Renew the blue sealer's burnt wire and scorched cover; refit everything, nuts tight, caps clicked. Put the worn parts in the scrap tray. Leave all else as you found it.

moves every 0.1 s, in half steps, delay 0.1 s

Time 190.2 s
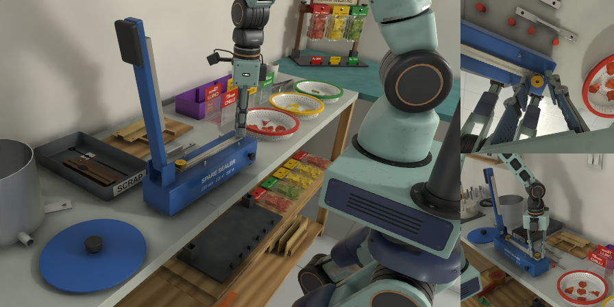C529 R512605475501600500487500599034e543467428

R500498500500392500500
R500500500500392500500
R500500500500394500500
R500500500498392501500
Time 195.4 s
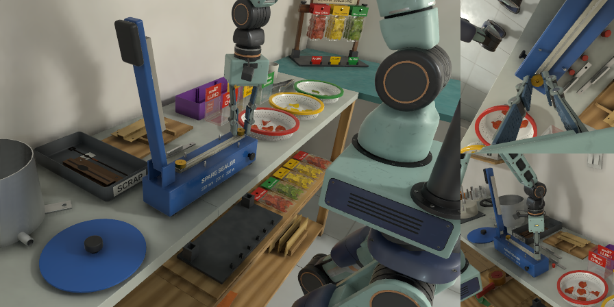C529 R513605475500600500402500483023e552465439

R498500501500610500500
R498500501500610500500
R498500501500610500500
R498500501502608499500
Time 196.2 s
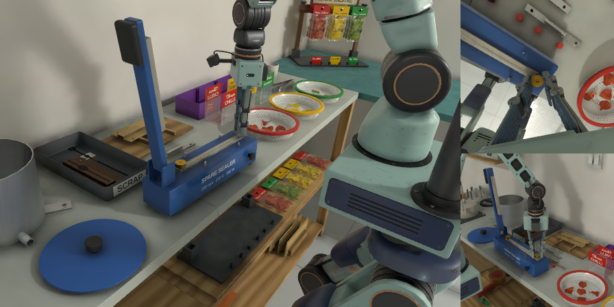C529 R513605475500600500491500600023e545467430

R498500501500610500500
R498500501500604500500e483506480
R498500501500578500500
R497500499500542500511
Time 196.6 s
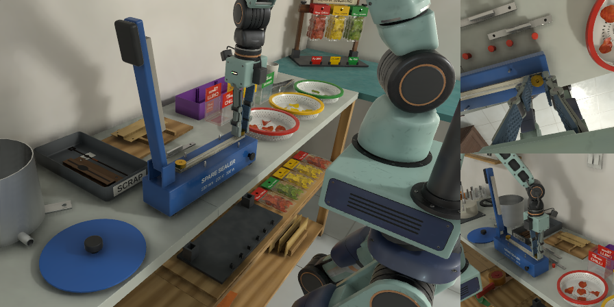C529 R513605475500600500559500581023e540468425

R497500499500486500500
R500500500500432500500
R503500501500404500500
R502500499500396500500
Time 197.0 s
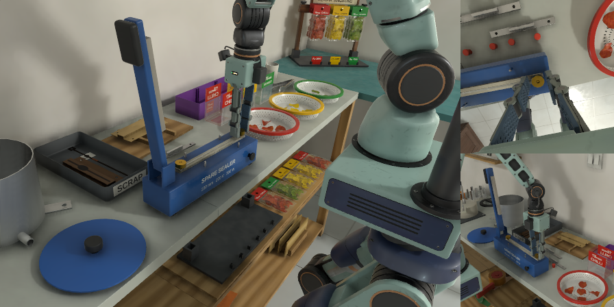C529 R512605475500600500546500589034e541468426

R500500500500394500500
R500500500500392500500
R500500500500392500500
R500500500500392500500
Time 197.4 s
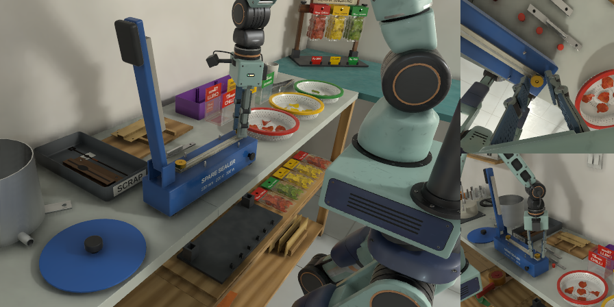C529 R512605475500600500467500594034e545467431

R500500500500392500500
R500500500500392500500
R500500500500392500500
R500500500500392500500
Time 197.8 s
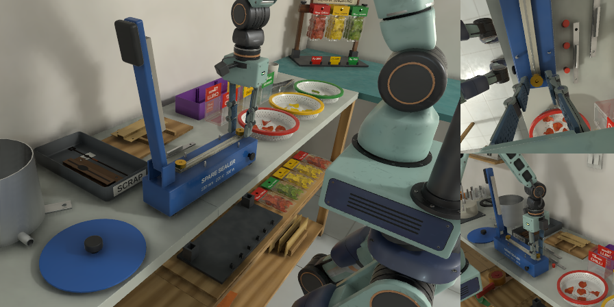C529 R512605475500600500408500540034e549466435

R500500500500392500500
R502500499500392500500
R502500499500392500500
R500500500500394500500
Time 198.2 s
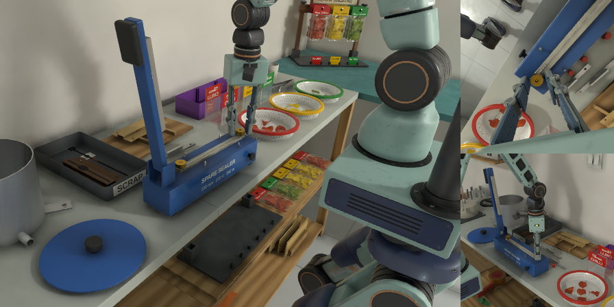C529 R513605475500600500409500459034e552465439

R500500500500394500500
R500500500500392500500
R500500500500392500500
R500500500500392500500
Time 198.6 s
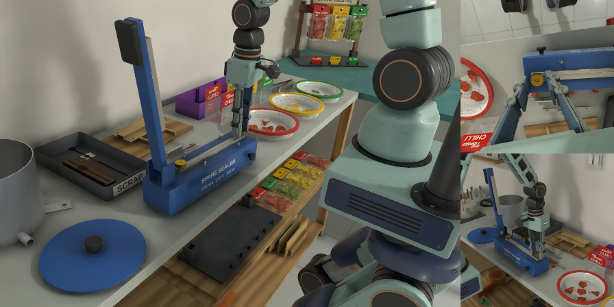C529 R512605475500600500458500409034e556465442

R500500500500392500500
R500500500500392500500
R500500500500392500500
R500500500500394500500
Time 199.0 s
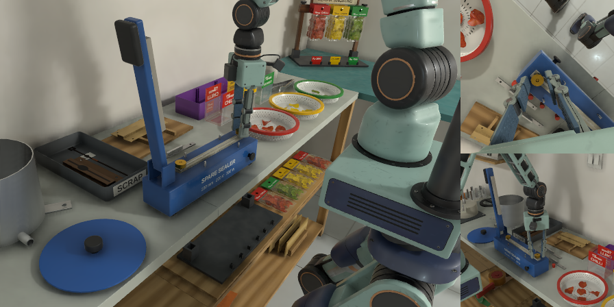C529 R512605475500600500547500412034e559466447

R500500500500394500500
R500500500500392500500e521506527
R500500500500392500500
R500500500500392500500
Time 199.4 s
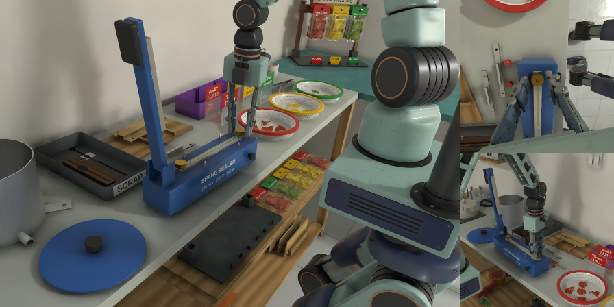C529 R512605475500600500597500474034e563467452

R500500500500394500500
R500500500500392500500
R501500502500392500500
R500502500500394500500
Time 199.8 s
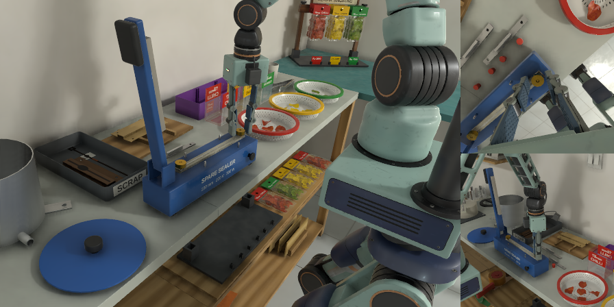C529 R512605475500600500590500544034e568469457

R500502500500414500500
R502500499500440500500
R500500500500468500500
R500500500
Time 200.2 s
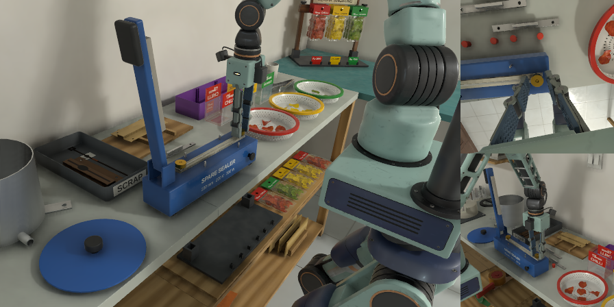C529 R513605475500600500545500589034e572471462

hold
hold
R500500500500546500482
R500500500500592500500
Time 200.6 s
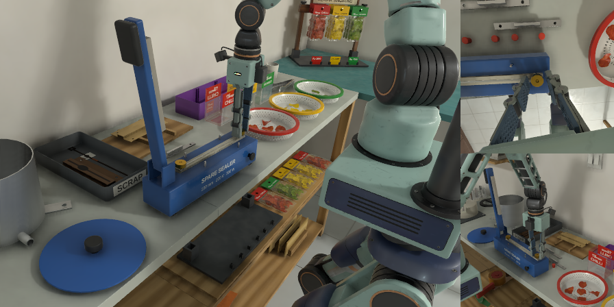C529 R513605475500600500545500589034e572471463

R499500498500608500500
R500500500500610500500
R500500500500608500500
R500500500500608500500
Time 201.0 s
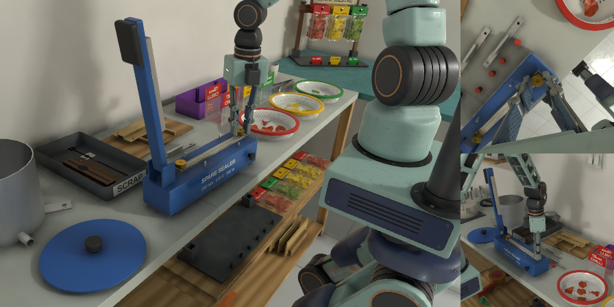C529 R513605475500600500596500529022e567468457

R500500500500608500504
R498500501502608499500
R498500501502608499500
R498500501500608500500
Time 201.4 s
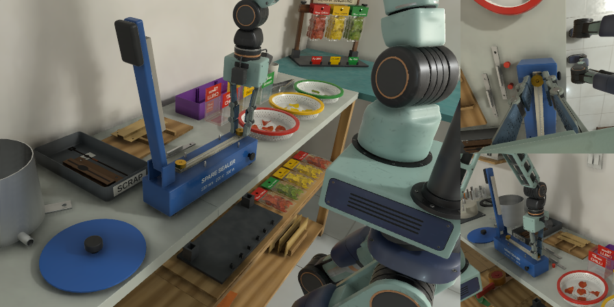C529 R513605475500600500586500449022e563467451

R498500501500608500500
R498500501500608500500
R498500501500610500500
R498500501500608500500
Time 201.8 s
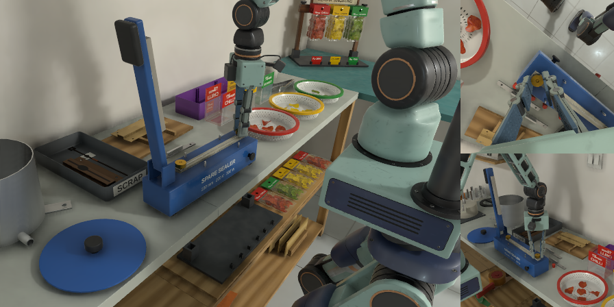C529 R513605475500600500521500402022e559466447

R498500501500606500500
R498500501500608500500
R498500501500610500500
R498500501500608500500
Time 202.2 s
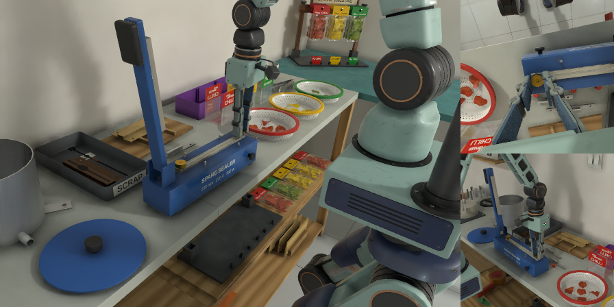C529 R513605475500600500442500418022e555465443

R498500501500608500500
R498500501500608500500
R498500501500608500500
R498500501500610500500
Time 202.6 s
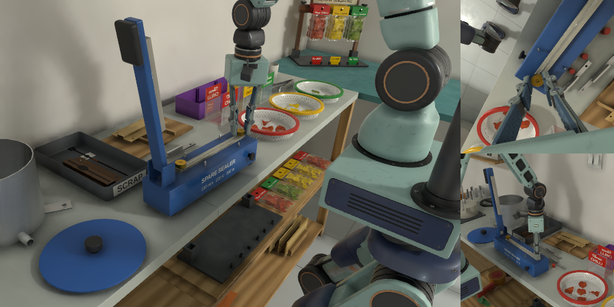C529 R513605475500600500401500486022e552465439

R498500501500608500500
R498500501500608500500
R498500501500606500500
R498500501500608500500
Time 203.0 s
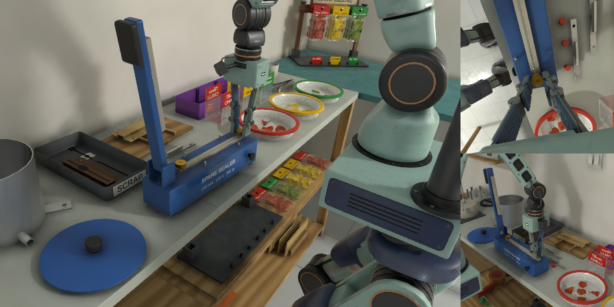C529 R513605475500600500417500555022e548466434

R498500501500610500500
R498500501500606500500
R498500501500596500500
R498500501500586500500e488504488
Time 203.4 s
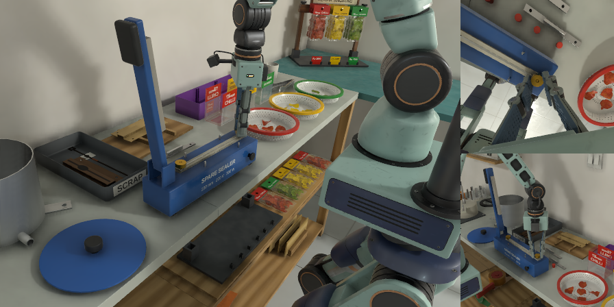C529 R513605475500600500492500600022e544467430

R498500501500580500500
R498500501500576500500
R498500501500572500500
R498500501500568500500
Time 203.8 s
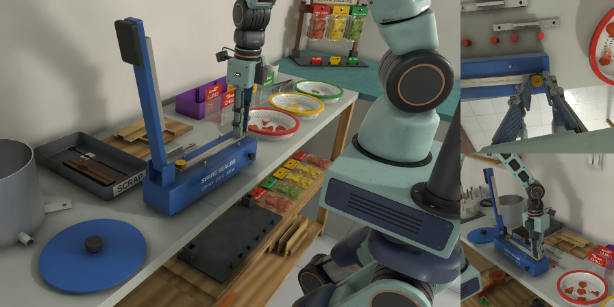C529 R513605475500600500550500587022e541468427

R498500501500562500500
R498500501500554500500e478512476
R500500500500488500504e504498502
hold
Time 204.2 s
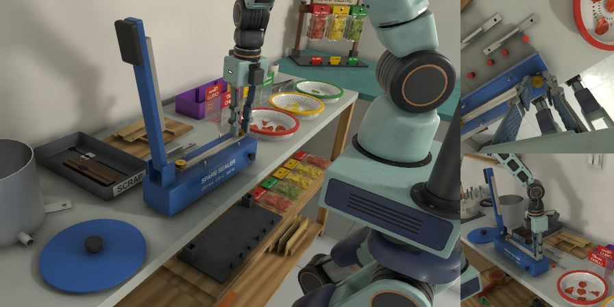C529 R512605476500600500578500562024e538469423

hold
hold
hold
R502500499500500500511
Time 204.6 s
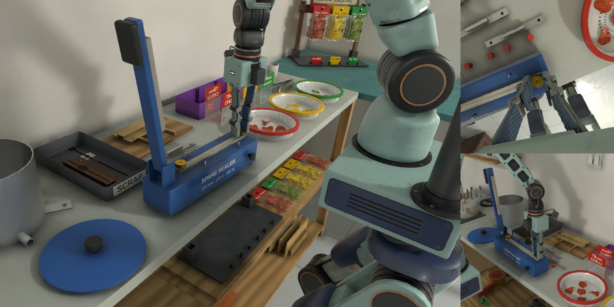C529 R512605475500600501569500572023e539468425

hold
hold
hold
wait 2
R496482500
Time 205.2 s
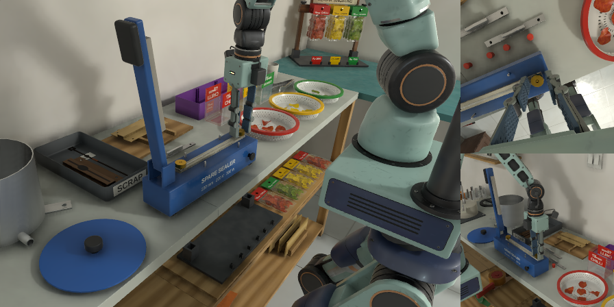C529 R513605475500600501569500572034e540468425

R490464503500492500500
R474462511500456500500
R458472519500416500503
R444484523500398500500
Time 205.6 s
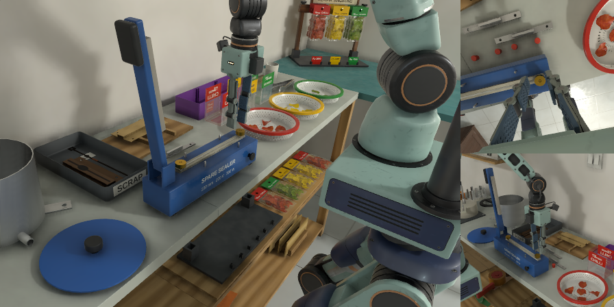C529 R510599476500600501558500581034e542467424

R442494524500396500500
R440500525500394500500
R440502525500394500500
R442500524500396500500
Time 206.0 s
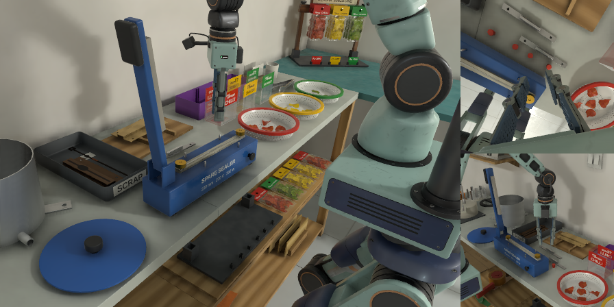C529 R496597482500600500473500596037e539470430

R442500524499396503500
R440500525499394503500
R440500525501394502500
R440500525501394502500
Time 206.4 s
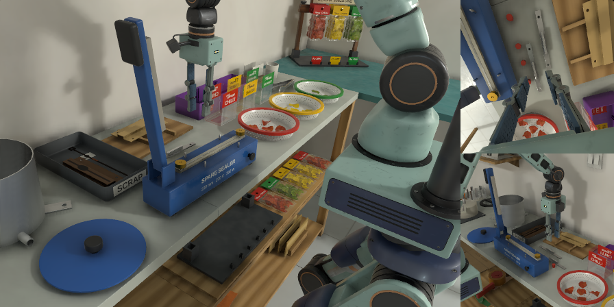C529 R483597487500600499412501548037e535475438

R440500525501396502500
R440500525500396500500
R440500525500396500500
R442500524499396503500
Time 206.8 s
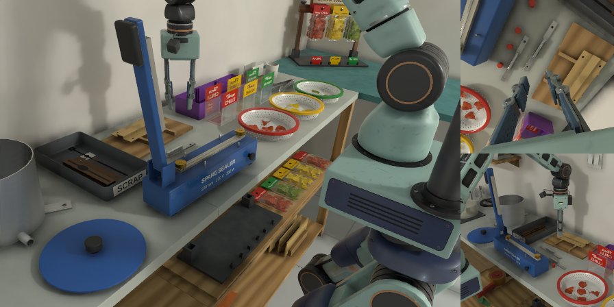C529 R471597492501600500402501480037e530481447

R442500524499394503500
R440500525501394502500
R440502525501394502500
R442506524501396502500
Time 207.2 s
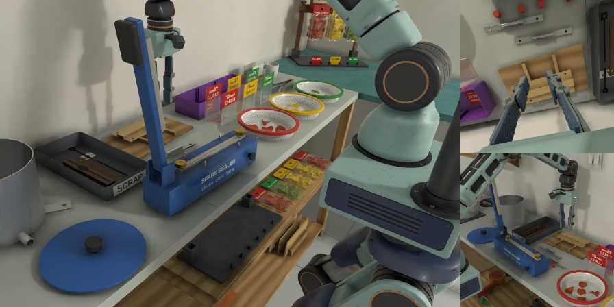C529 R456597498501600500455500411037e526491456

R443512525501396502500
R447526521499394503500
R457540517499394503500
R471552513501396502500
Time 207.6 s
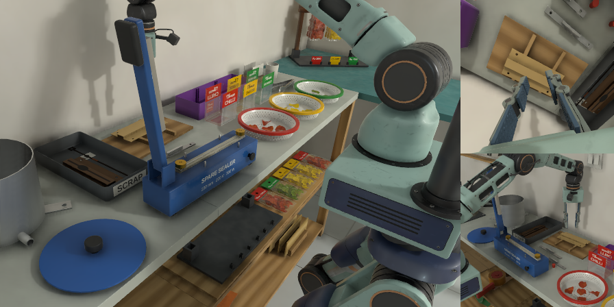C529 R444602503501600499533499406037e520506464

R481556507501400502500
R490548503501424502500
R497536502501452502500
R500520500501478502500
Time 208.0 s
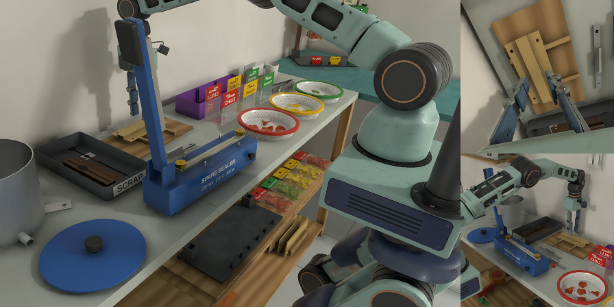C529 R441612504501600500583499444037e517518468

R500506500
R500498500500500500500
R500498500500500500500
hold
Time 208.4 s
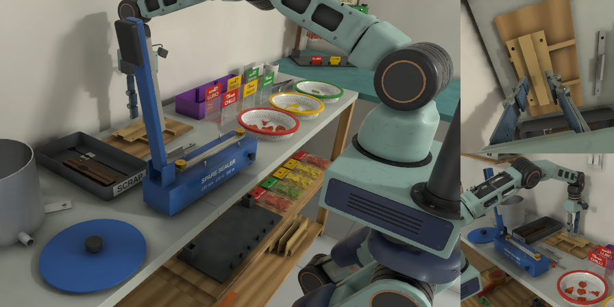C529 R441614504500600500586500450037e517519468

R500502500
R499512503
R498522504
R498528504500498500500
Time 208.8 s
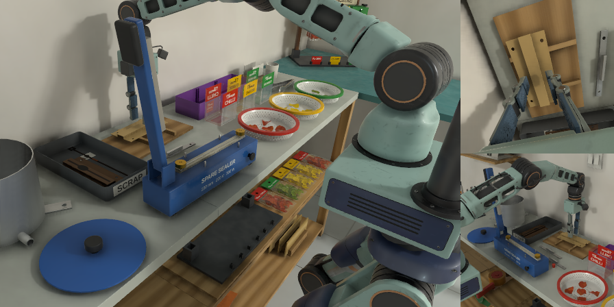C529 R441616505500600500586500450037e517519468

R498528501
R498518501
R500510500
hold
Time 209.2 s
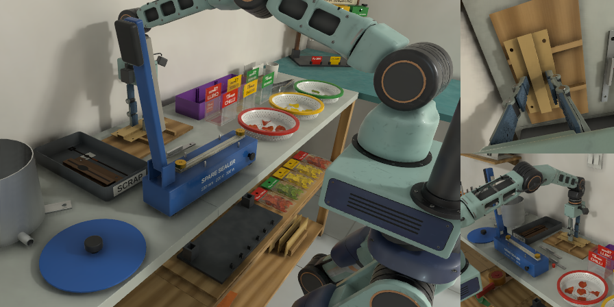C529 R440620505500600500587500450037e516523469

hold
hold
R500500500500500500490
R500500500500500500490
R500500500500500500484
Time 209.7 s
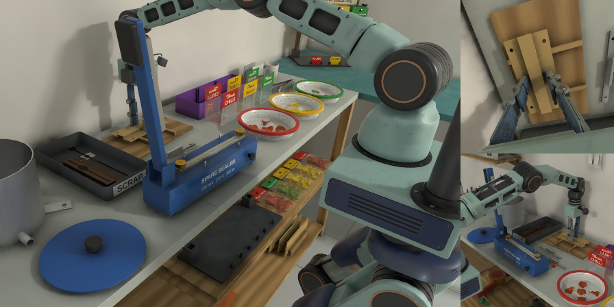C529 R440621505500600500587500450036e516523469

hold
hold
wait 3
R502482499
R506464494
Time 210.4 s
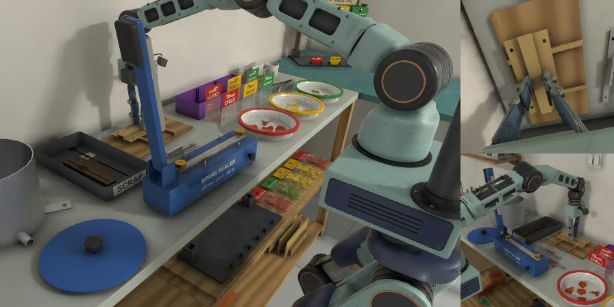C529 R440621505500600500587500450023e516523469

R523448479500502500500
R541444463500504500500
R558452449500504500500
R569466440499504498500
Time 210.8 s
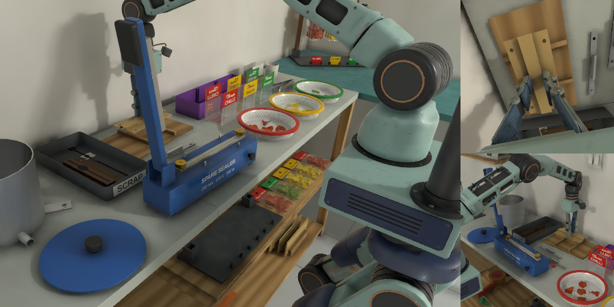C529 R445611501499600500586501449023e521509468

R574476434498504497500
R574478434498504497500
R576478433499506498500
R574480434
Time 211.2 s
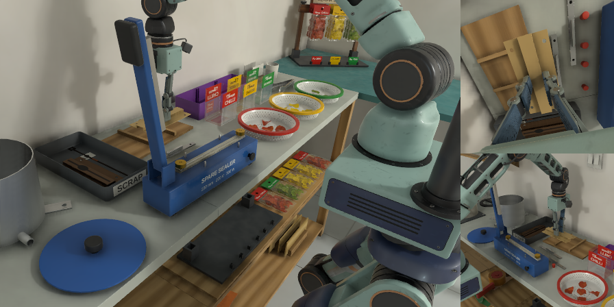C529 R461604487500600501585501447023e532489461

R574482434499504498500
R574486434498504497500
R577490434496504498500
R576496437497504499500
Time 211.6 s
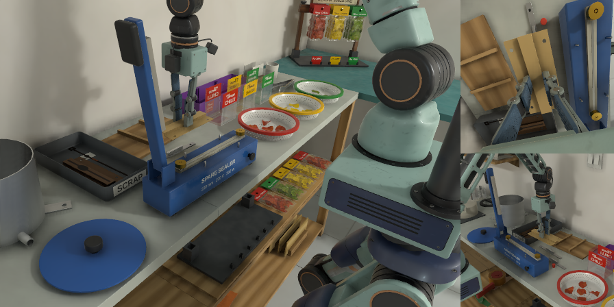C529 R475601474499600501583501444023e544475452

R573500439499504498500
R564502447499504498500
R545502463499502498500
R529502478
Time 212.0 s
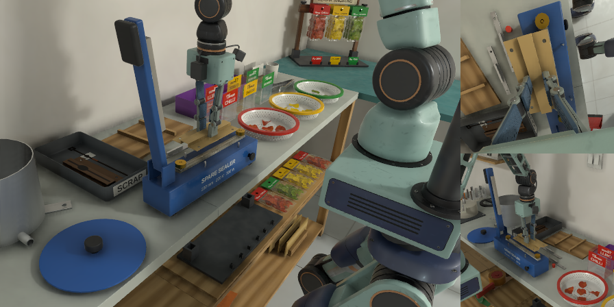C529 R493600460499600500581501441023e553467443

R513502490
hold
R500500500
hold
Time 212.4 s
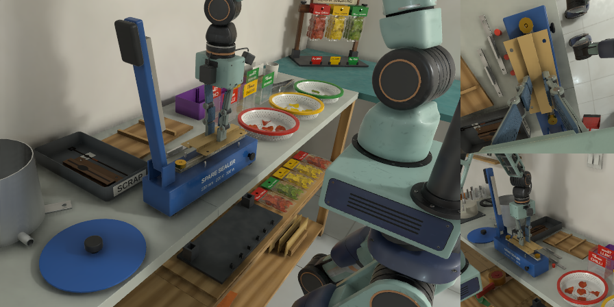C529 R497600457500600500581500441023e555465441

R499500498
R498502489
R495506480
R495508480
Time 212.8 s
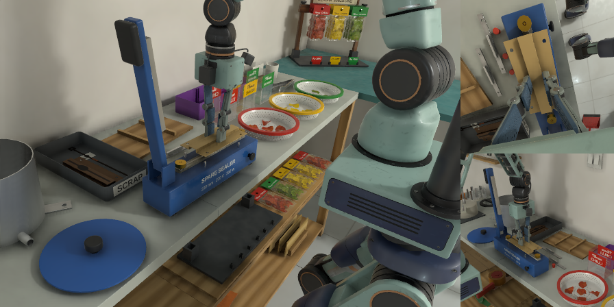C529 R497600455500600500581500441023e555465441

R496510486
R498512492
R498514497
R500516500
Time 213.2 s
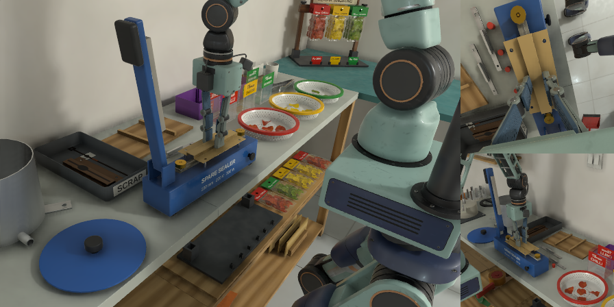C529 R496602452500600500581500441023e553466441

R500518500
R498518501
R500516500
R500510500
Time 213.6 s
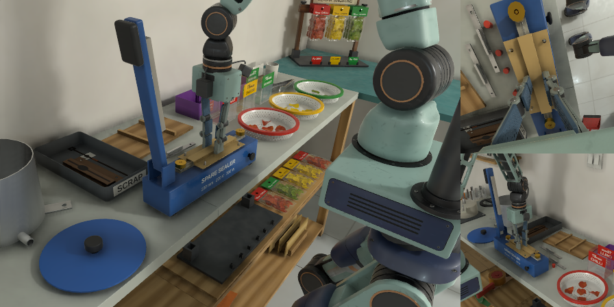C529 R496606452500600500581500441023e550468442

hold
hold
R500500500500500500510
hold
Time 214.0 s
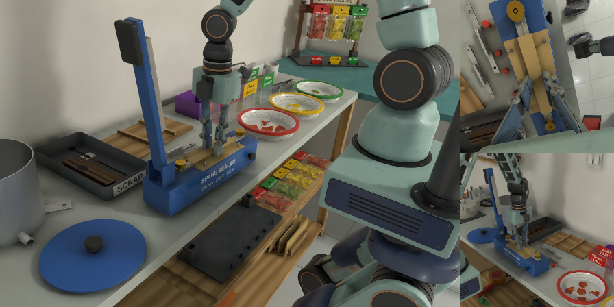C529 R496608452500600500581500441023e549468443

hold
hold
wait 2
R501482502
R499464505
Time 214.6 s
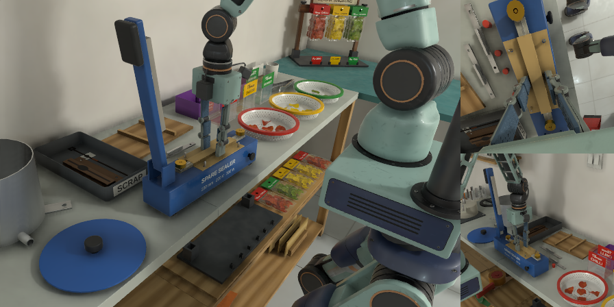C529 R496608452500600500581500441034e549468443

R496454521
R492458540500500500492
R487474567
R481490589
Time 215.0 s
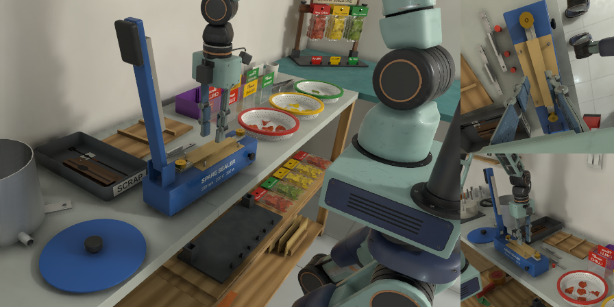C529 R495599457500600500581500441034e554465441

R481502600
R481510600
R484530585
R486550569
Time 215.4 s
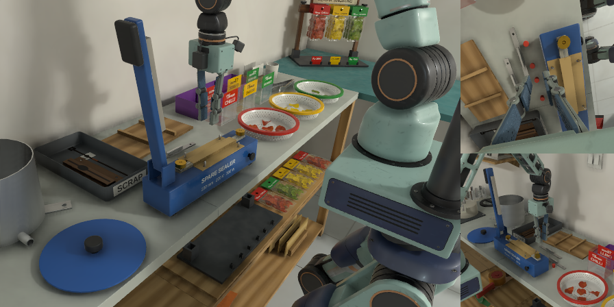C529 R491598475500600499581499441025e552471452

R490568541
R495576519
R499560503
R500538500
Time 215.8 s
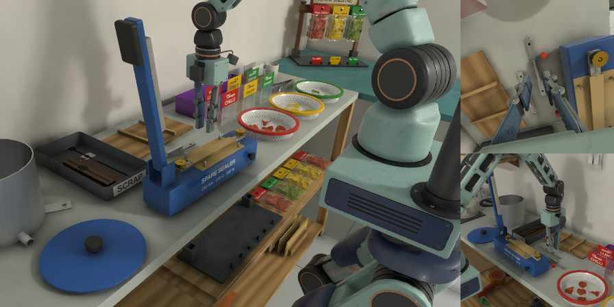C529 R489612488501600499581499441026e545480462

R502518499
hold
hold
hold
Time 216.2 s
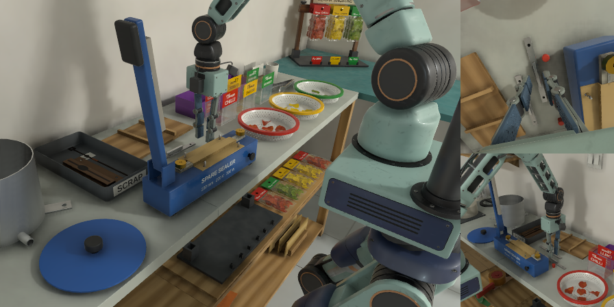C529 R489617488500600500581500441026e543482463

R498514501500502500500
R498526501
R500532500
R502530499
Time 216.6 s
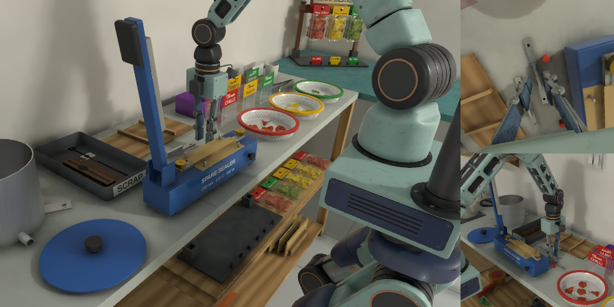C529 R489620488500600500580500440026e542484464

R500520500
R500510500
hold
R500500500
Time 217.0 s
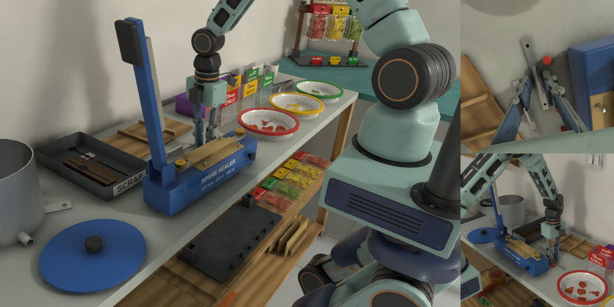C529 R489625488500600500580500440026e540486466

R500500500500500500474
hold
hold
hold
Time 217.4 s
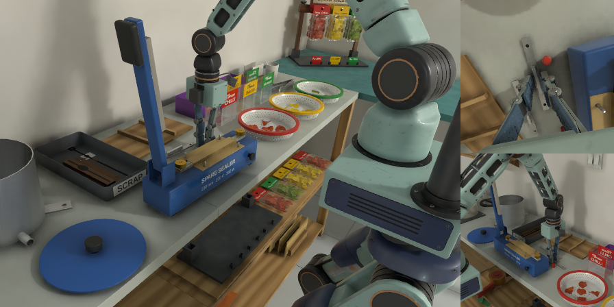C529 R489625488500600500580500440012e540486465

hold
hold
hold
hold
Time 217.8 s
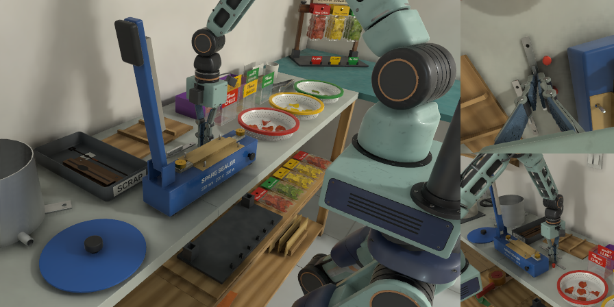C529 R489625488500600500580500440005e540486466

R500482500
R500460500
R500432500
R501412497
